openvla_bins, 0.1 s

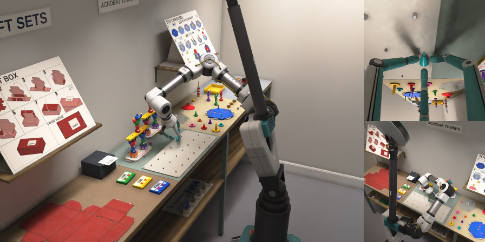R -27 86 2227, 25 54 80, -58 -58 57, 25, tips 0 -19 199, 17 10 199, -16 9 199. Camera 1002, 0 -91 -40

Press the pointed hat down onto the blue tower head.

128 128 128 128 128 128 37 128 128 128 128 128 128 128 128 128
